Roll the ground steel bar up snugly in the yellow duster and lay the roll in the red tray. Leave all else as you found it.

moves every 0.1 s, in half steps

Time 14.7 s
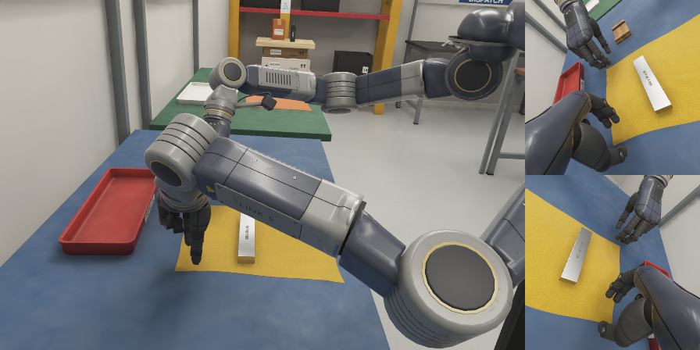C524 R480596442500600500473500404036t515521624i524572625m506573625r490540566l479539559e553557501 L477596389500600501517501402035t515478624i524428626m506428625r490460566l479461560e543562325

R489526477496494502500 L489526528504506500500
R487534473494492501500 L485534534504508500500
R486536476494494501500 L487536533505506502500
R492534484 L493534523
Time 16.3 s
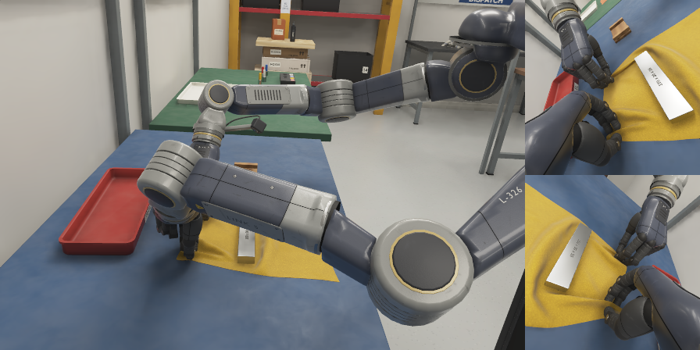C524 R476606433499600495478495403002t517543620i523559622m506559622r491540559l479540553e549560492 L473606399499600505513505401003t516459620i523443623m506440622r490460559l479461554e540565334

Rt500503500m500497500r499501497l500501498 Lt500496500m500503500r500499497l500499498
R502506499t500503500i500498501 L502506504t500496499i500501500m500503500r500499498
R501508497t500503499i500498500m500498500l500501499 L502506504t500496499i500502500m500503500l500499499
Rt500504499i500497500m500497500r500501499l500501499 Lt500495499m500503500r500499499l500499499
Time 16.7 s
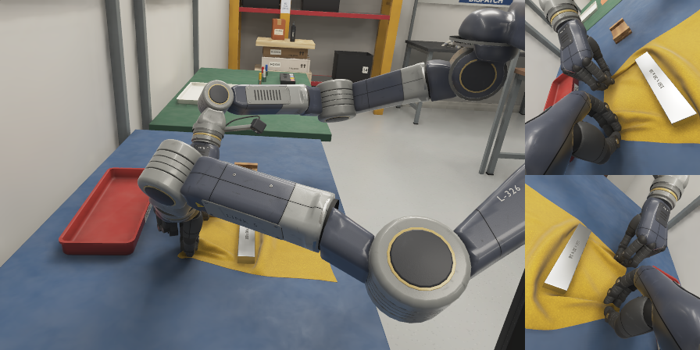C524 R475606433499600496478495403000t516543620i523557623m506557622r490541557l478541552e548560492 L473606400499600505513505401000t516457620i523445623m506444622r490459557l479459552e540565335

Rt500505499
Ri499497500r500501499 Lt501494499i500503500m500503500r500499499l500499499
Rt500506498m499497499r500501499 Lr499499499
Rt500507498i499496499 Lt501494498i499504499m500503499r499498499
Lt501493497i499505499m500503499
hold
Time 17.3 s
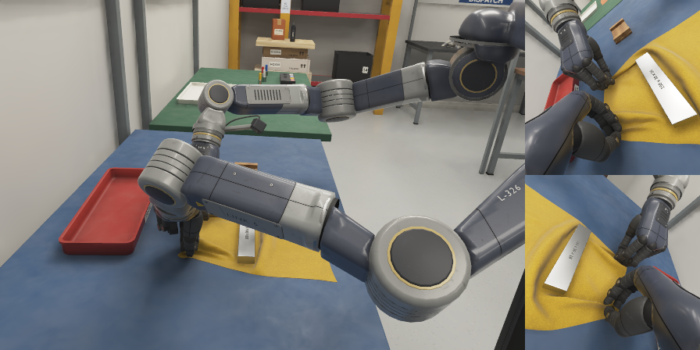C524 R476605433499600495478495403000t516543621i523556623m506555622r490542556l478542551e548560492 L473605400499600505513505401000t516457621i523445623m506446623r490457556l478458551e540565335

R507498501i500495499m500497499 L508496498t501492497
R515476499 L519472498m500503499e502490481
R532454498t501507497 L537452498
R553442499t501508497i499495498m500497499 L563444496t501491497i499505498
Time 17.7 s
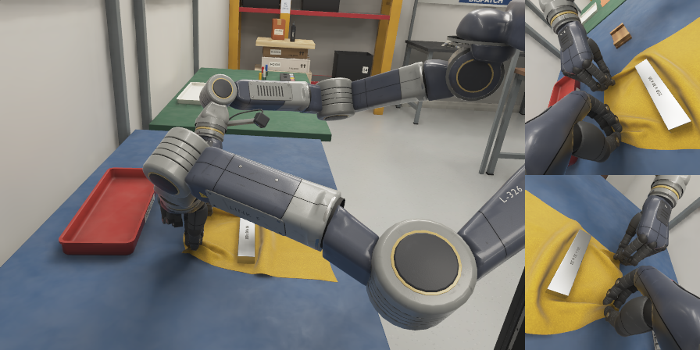C524 R478601432500600496478496403000t516544622i523556624m506555623r490543556l478542551e550559495 L476600400499600504513504401000t516457621i523446624m506446623r490457556l478458551e541564331

R572456498 L582460496500502500500
R581478496e535512545 L589480495
R579504497m500496499 L585504497m500504499e539530461
R572526498i499494498 L582524496i499506498
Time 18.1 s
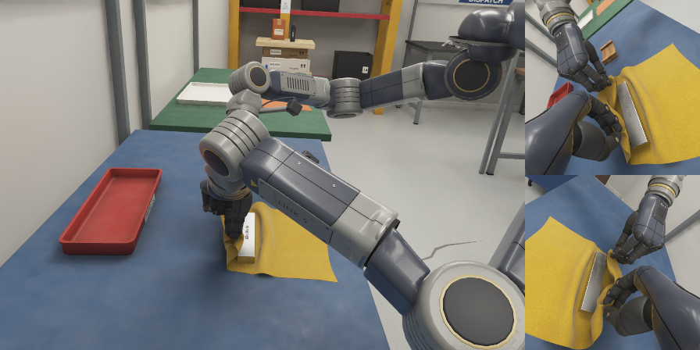C524 R495596432499600496478496403000t516544622i523556624m506555623r490543556l478542551e558562505 L495596399499600504512505401000t516457622i523446624m506446623r490457556l478458551e549569321

R564536498 L569534495
R547534497 L554534496
R529524499t501507498i499496499m500498499r500500501 L534524497t500492497i499505498m499503498r500500501l500500501
R515510504t500499500i499500500m500503501r500500503l501498502 L516510497t500501500i500499500m500498500r500502503
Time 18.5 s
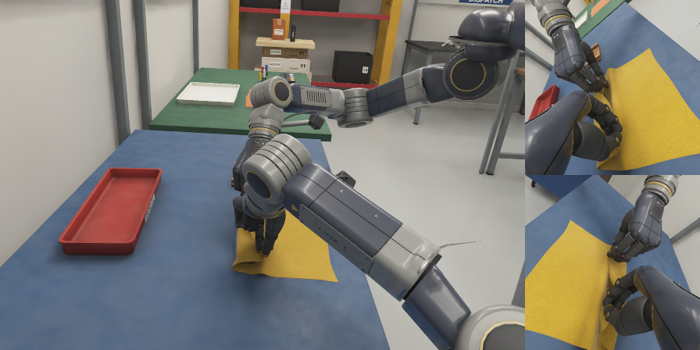C524 R505601431498600496478495403000t516544622i523556624m506554623r490542556l478542551e565568509 L506602398499600505512505401000t516457622i523446624m506447624r490457556l478458551e558577317

R510508506t499490502i500505501m501508502r500498508l500499504 L505502496t499509502i501493501m500492501r500503505l501502504
R506506508t499487503i500507501m501509503r500499506l500498505 L504498494t499513502i501491501m500490502r500502509l501503507
R512494507t499484503i501510501m501514504r500499503 L510486493t499514502i501490501m500490502l501502506
R526476507t500485501i500512500m501520504r500500502l500500502 L521470492t500515501i500487501m500488501
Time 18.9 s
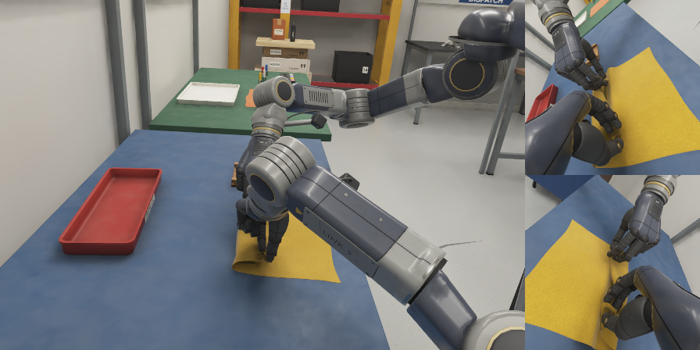C524 R506601433499600496478496403016t515531625i523563625m506561624r490541563l478539556e566568510 L507601397499600504512504401016t515469624i524437625m506437625r490460565l479461558e559577317

R546468504i500509500m500519502r500500502l501500502e518492523 L538468491i500490500l500500502
R572476503m500507500e534500528 L562476490e527504478
R591490500500500500500m500498499r500500502l500500502e549514527 L579488488t500502500e541514475
R599498498m500495499r500499501l500500502e554522525 L588498489e550524480
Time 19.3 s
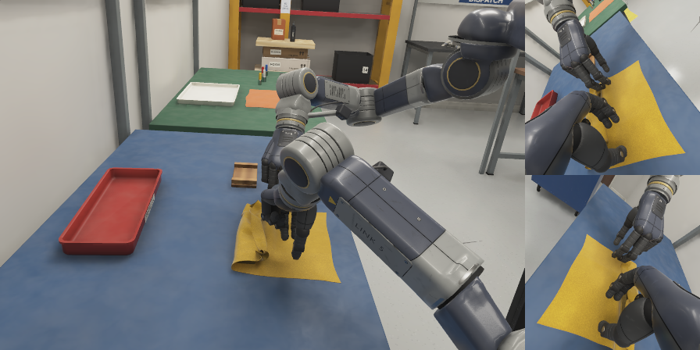C524 R520596433499600496478496403038t515521624i523572625m507576626r490541565l479539558e574569515 L519596394499600504512505401036t515479624i524428625m506428626r490459566l478461560e564579312

R592502498r500499501e552522519 L582502491e548526485
R577502498e543516515 L568502494
R550502498 L547502495
R521502498
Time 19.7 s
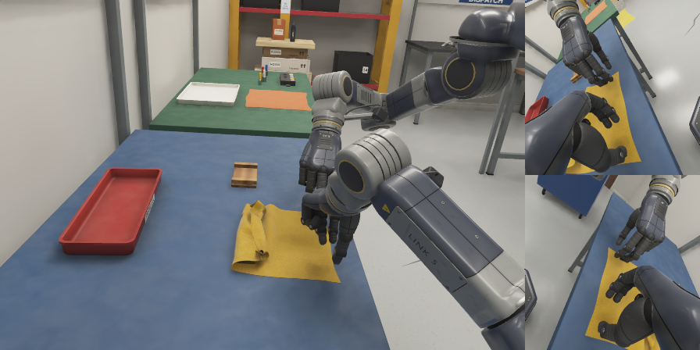C524 R537597433499600496477496403037t515521624i523572625m507573625r490540566l479539560e584573519 L534597393499600505512505401036t515479624i524428625m506428626r490459566l478461560e574584309

hold
L500500500
hold
hold
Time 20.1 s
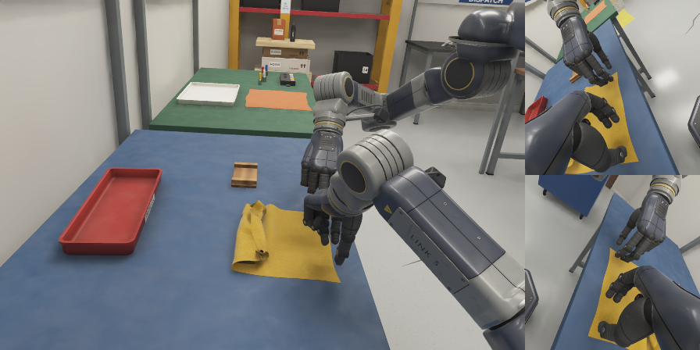C524 R537597433499600496478496403037t515521624i523572625m507573625r490540566l479539560e584573519 L534597393499600504512504401036t515479624i524428625m506428626r490459566l478461560e574584309

R504498500
L504500500
hold
R502498499
hold
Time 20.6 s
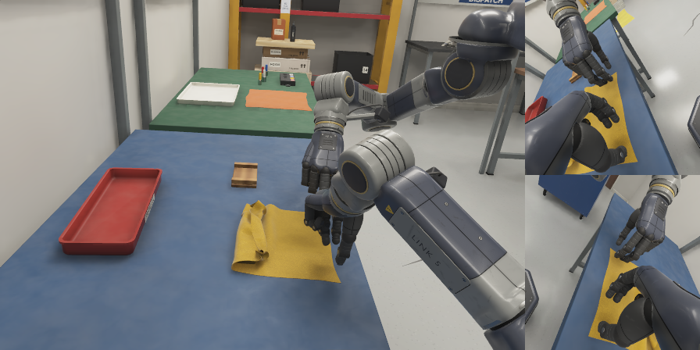C524 R537597433499600496478496403037t515521624i523572625m507573625r490540566l479539560e584573519 L535597393499600504512504401036t515479624i524428625m506428626r490459566l478461560e574584309

L502498499
R502502499 L502500499
R498512496 L499512498
R493524495 L494526496
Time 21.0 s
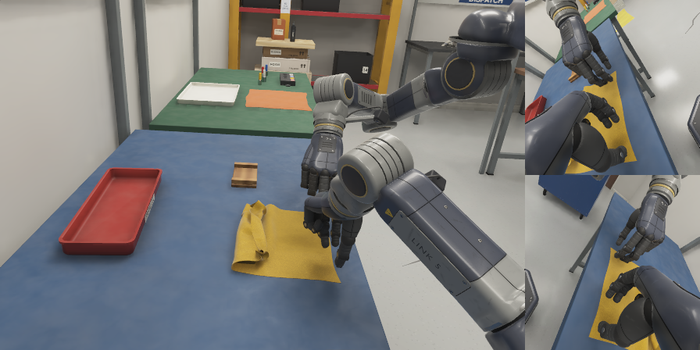C524 R537599432499600496478496403037t515521624i523572625m507573625r490540566l479539560e584574519 L534599392499600504512504401036t515479624i524428625m506428626r490459566l478461560e575584310

R493530495 L492530497
R496532497 L495530498
R497526499 L497526499
R500518500 L500518500
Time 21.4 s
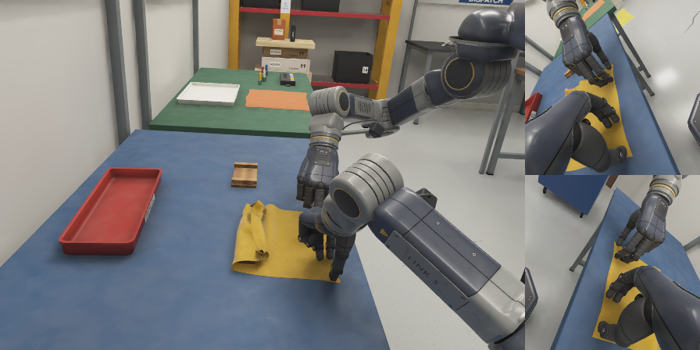C524 R536605432499600496478496403037t515521624i523572625m507573625r490540566l479539560e585577517 L533605392500600505512505401036t515479624i524428625m506428626r490459566l478461560e578587311

R502508499 L502510499
Rt500504500i500497500m500497500 Lt500497500i500503500m500503500
R499508498i500498500m500498500 L499510503t501496500i500502500m500503499
R498508496t501510498i500496499m500496499r500500497l500500498 L498508505t502491499i499504500m500505499r500500497l501499498
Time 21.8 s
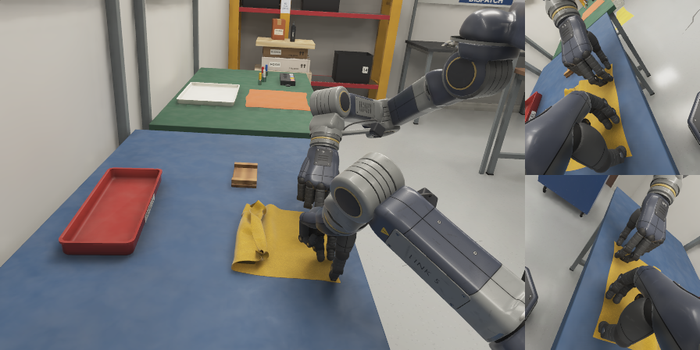C524 R536605431499600496478496403034t514521624i523570625m506571625r490540566l479539560e585576517 L533605392499600504512504401034t514479624i524430625m506431625r490459566l478461560e578587311

R499508494t502516497i500493499m500494499l501500497 L499508507t502484497i499506499m500506498
R499508494t502513498i500494499r500500497 Lt501486497i499505499r500500497l501499497
R499506494t501511498i499494499m499494499r500500497l501501497 L501508506t501487497i500505498m500505498r500500497l501500498
R502504495t501509498i499494499m499495499r500500497 L501504506t501491498i500505499m500505499l500500498
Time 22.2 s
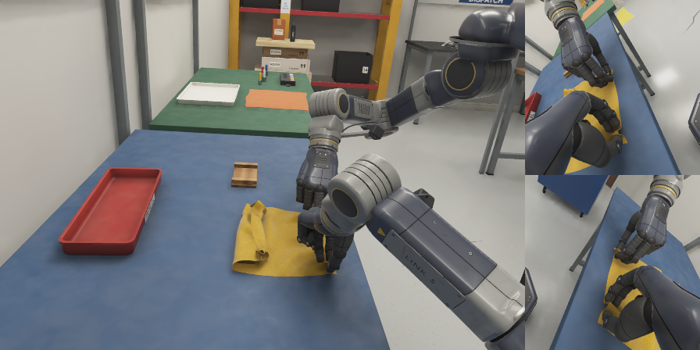C524 R535605430499600496478496403010t516538621i523562624m506564624r490540562l479540556e584577516 L532606393499600504512504401010t516462621i523436623m506437623r490459562l479460556e577587311

R502504495m500495498r500500497l500500498 L501502506r500500497l500500498
R500502496t500505499i500496500m500496499r500500497l500500498 L503502505t500496499i500504500m500504500l500500498
R500502496t500504499i500496499m500496499l500500498 L503502505t500497500i500503500m500504500r500499497l500499498
R500502496i500497500m500497500r500501498l500501498 L503502505t500497500i500503500l500499498
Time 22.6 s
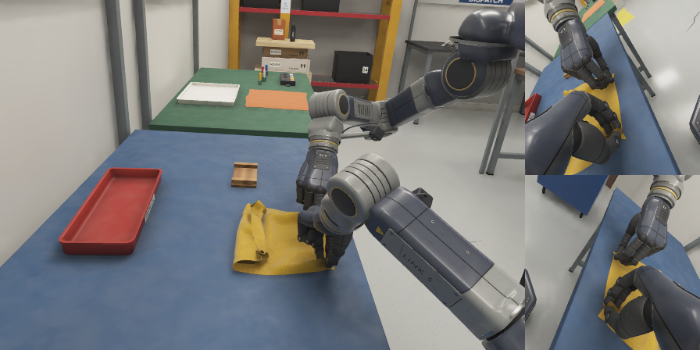C524 R535606429499600496478496403000t516543620i523557623m506558622r490540559l479540553e584577516 L532606395499600505512505401000t516457620i523441623m506443623r490459559l478459553e577588312

R500502496t500504499i500497500m500497500r500501498l500501498 L500502504t500496499i500503500m500503499r500499497l500499498
Ri500497500 L502502504t500495499i500503500m500503499r500499498l500499498
R501502497t501506499i500497500m500497500r499501499l500501499 L502502504m500503499
Lt500494499i499503500m500503500r500499499
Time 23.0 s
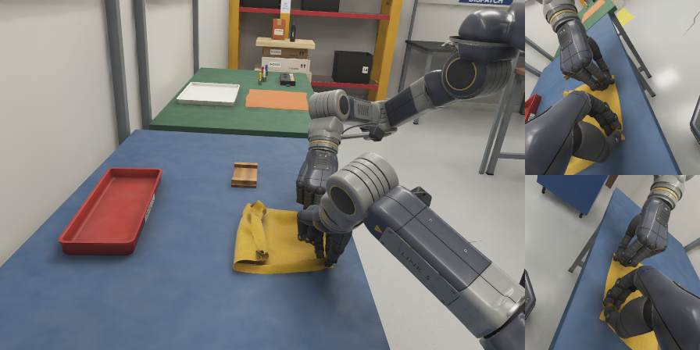C524 R535605428499600496478495403000t516543621i523555623m506556623r490541557l478542551e583577515 L532606396499600505512505401000t516457621i523443623m506445622r490458556l478458551e576588312

Rt501507498i499496499m500497499r499501499 Lt500494498r500499499
Rt501508498m500496499r500502499 Lt500493497i499504499m500504499
Rt501508497i499495499 Lt501492497
R500500500 L500502500
R496490502 L497490499i500504499
R491476500t501509497i499494498m500496499 L493478499m499504499
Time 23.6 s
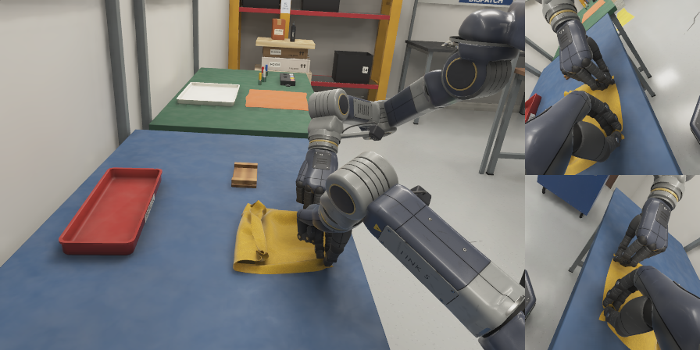C524 R534605428499600496478496403000t516543622i523555624m506555623r490543556l478542551e582577515 L532605396499600505512505401000t516457621i523443624m507446623r490457556l478458551e575587312

R482460500 L485464501i499505499
R474452501e462464500 L476454501e457464494
R461448503t501510497i499493498m499495498 L467448501t500491497i499506498m500504498
R450448502t501510496 L459446502
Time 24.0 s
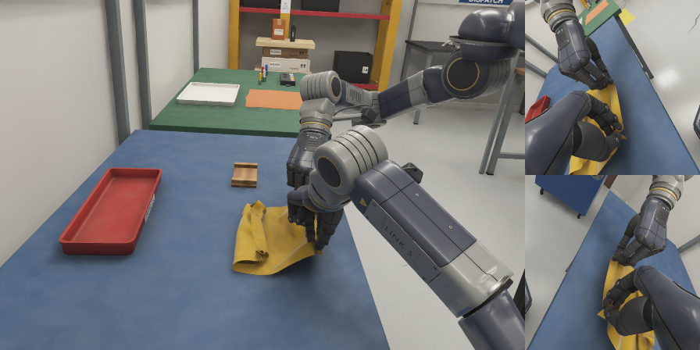C524 R528595429499600496478496403000t516543622i523555625m506555624r490543556l478542551e575570515 L526596396499600504512504401000t516457622i523444624m506447623r490457556l478458551e567580312

R441454502 L449452505
R436464502t501511496m500495498 L442462504
R432478502i499492497 L435478503
R428492504e463478478 L432492502
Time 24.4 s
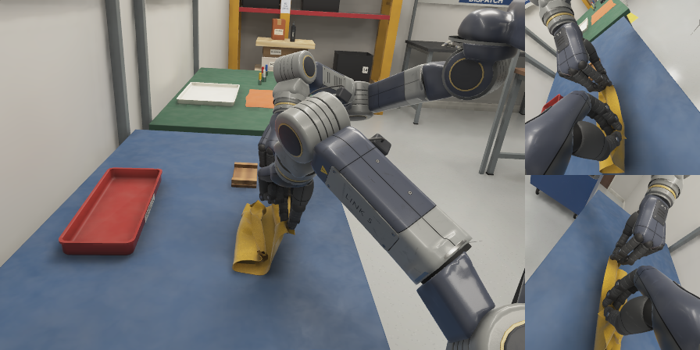C524 R514587429500600496478496403000t516543622i523555625m506554624r490543556l478542551e565564511 L513588397500600504512504401000t517457622i523443624m506447623r490457556l478458551e556572315

R427506504m500494497e466482476 L432504502
R428514504e470488475 L432514502
R428520504e467488469 L432520502
R430522503 L435526503
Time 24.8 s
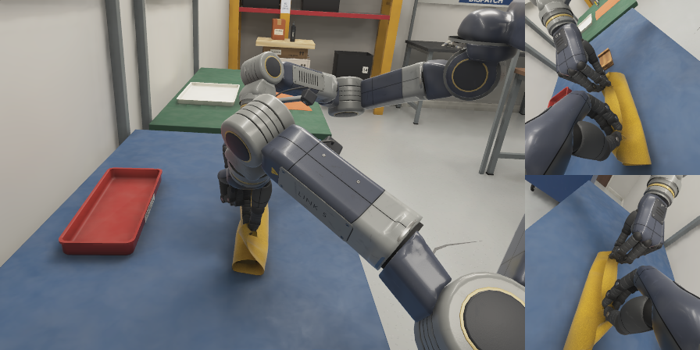C524 R497590430500600496478496403000t516543623i524555625m506554624r490543556l478542551e557560506 L498590397500600504512504401000t517457622i523443624m506447623r490457556l478458551e550569320

R433526504 L436530502
R436532506 L441532502e477488527
R447536506 L452534501
R460536504 L462534500
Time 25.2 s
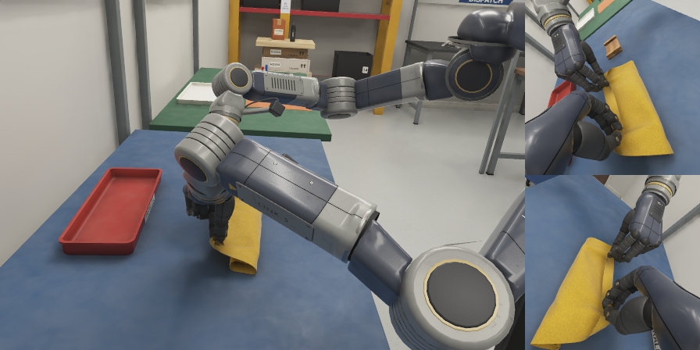C524 R483597431500600496478496403000t516543623i524555625m506554624r490543556l478542551e551560498 L485597398500600504512504401000t517457622i523443624m506447623r490457556l478458551e545567326

R475532503 L478530500
R487524502 L488524499i499506498
R496512502t500505498i499496499m500498499r500499502l500499501 L496512497t500496498i499503499m500501499r500501502l501501501
R500502504t500495500i499503500m500504500r500499504l501497503 L500500496t499506501i500498500m500495501r500502507l501501502
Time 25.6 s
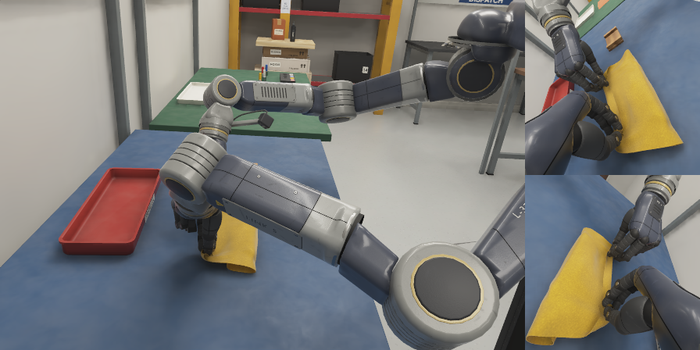C524 R479602432499600496478496403000t516543623i524555625m506554624r490543556l478542551e550561495 L481603398500600504512504401000t517457622i523443625m506446623r490458556l478458551e544568328

R499496507t499488502i500508500m500508501r500497507l501498507 L499494494t498512502i501494501m500491502r500502506l501502507
R499492507500502500500t499490502i500505500m500506501r500498507 L498492492500498500500t498512503i501494501
R502480508500506500500t499485502i500511501m500511501r500499505l500500504 L498482492500492500500t499516502i500488501m500487501r500500502
R507466510500514500500t500482500i500517500m500516500l500500502 L504468489502484499500t500520500i500482500m500482500r500500502l500500502
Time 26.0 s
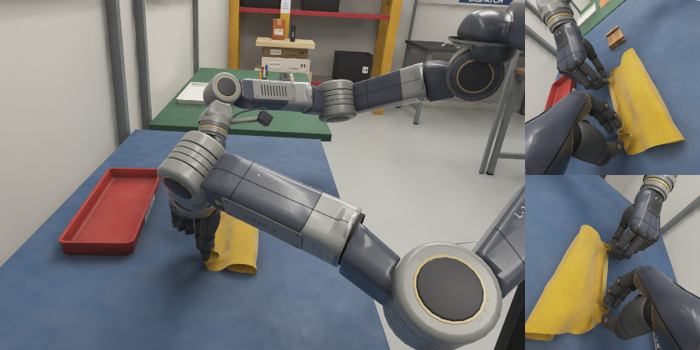C524 R479601433499600496476496403016t515531624i524562625m506563625r490540564l479539558e550560496 L480601396500600504514504401019t515470625i524436625m506436625r490460563l479460558e544567327

R525460506496532497500t500477500i500523500m500522500r500500502e524496540 L520460490503464496500t500522500i500479500m500479500r500500502
R545462501496550495500e538502555 L536462496504446494500r500500502
R560474491496558495500m500509500e544510554 L551474504504438494500r500500502
R565488482495560494500 L561488511504436494500
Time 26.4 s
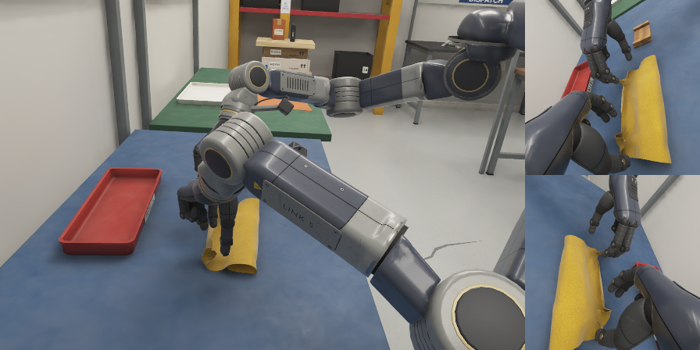C524 R487593433500600494445495416060t515510624i524585625m506584625r490540566l479539559e558561506 L487594395501600507548506413061t515491625i524415626m506415625r490460565l479460559e551570319

R561498475495558494500 L558498514504436494500
R553504472495558494500 L552504515505436493500e526526494
R543506475495560494500 L543504515506436495500e516522506
R533504482495556494500 L532504511505440496500
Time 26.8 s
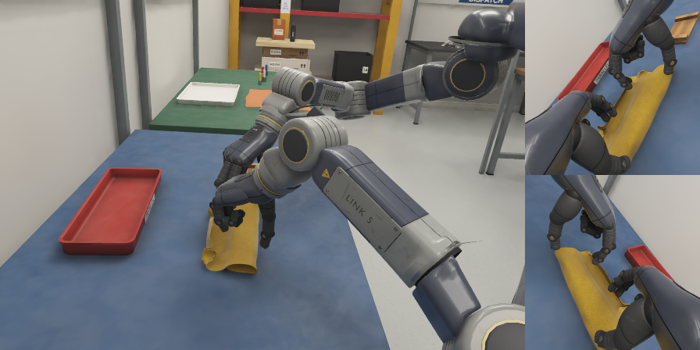C524 R498594428500599490414495448062t515508624i524585625m506585625r490540566l479539559e563564510 L498594398500599511584506446062t515492625i524415625m506415625r490460566l479460559e557576317

R519502489496534497500 L519502506503462496500
hold
hold
hold
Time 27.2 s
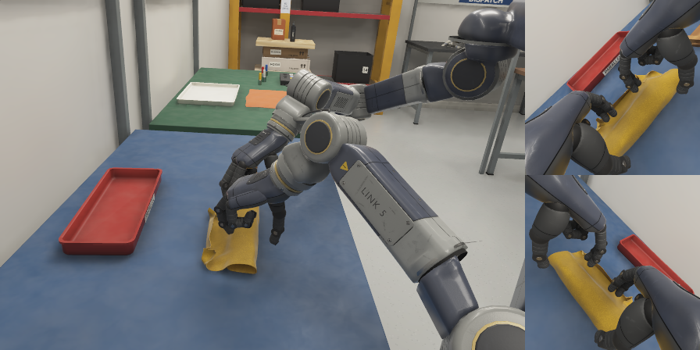C524 R500594426500599488408495462062t515508624i524585625m506585625r490540566l479539559e563565509 L500594399500599513592505461062t515492625i524415625m506415625r490460566l479460559e558578319

R494520501500502500500 L494520501500502500500
R487540502500504500500 L485542501500504500500
R491546500 L487548500
R497540499 L496540500500502500500
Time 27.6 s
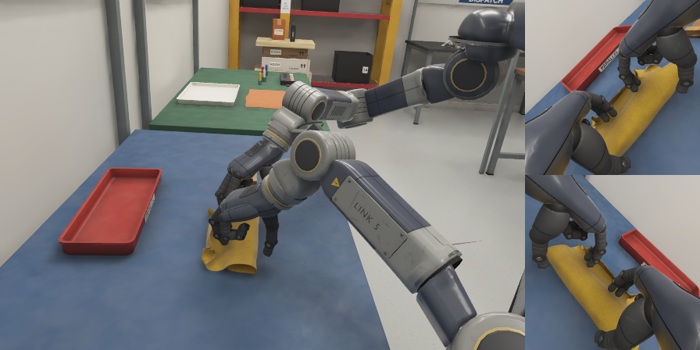C524 R498601426500599488407495463062t515508624i524585625m506585625r490540566l479539559e564569507 L497601399500599512591505459062t515492625i524415625m506415625r490460566l479460559e560581320

R500524500 L502522499
L502506499
hold
Rt500503500i500497500m500497500 Lt500497500i500503500m500503500
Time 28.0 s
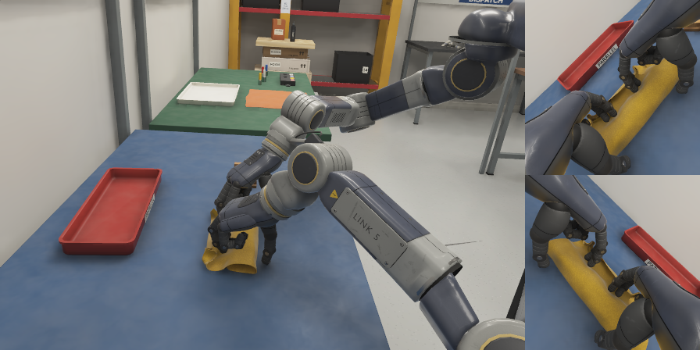C524 R498604426500599488407495463062t515508624i524585625m506585625r490540566l479539559e565570507 L497604399500599512591505459062t515492625i524415625m506415625r490460566l479460559e561583320

Rt501507500r500500499 Lt501493500
R503500501t500502500r500501500 L502500499t501484499i499507500m500507499r500500497l500500498
Rt501509499i500495500m500496499r500500499l500500499 Lt502475496i499512499m500512498
Rt500498500i500499500m500499500r500500501l500500501 L503500501t500504500i500499500m500499500r500500501l500501501
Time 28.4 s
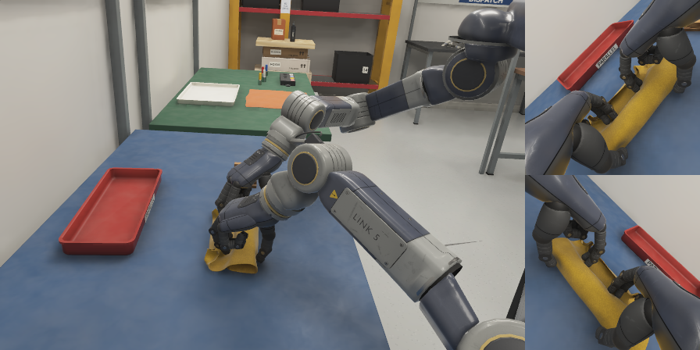C524 R498604427500599488407495463053t515514624i524581625m506582625r490540566l479539559e565571507 L497604399500599512591505459039t516477624i523423625m506423624r490460564l479460558e561583320

Rt500501500i500498500m500498500l500500501 L503500501t499509501i501498500m500498501r500500502l500500502
R502500499 Lt499513501i501497500m500496501
Lt499506500r500500501l500500501
Rr500500499 L502502499t500497500i500501500m500501500
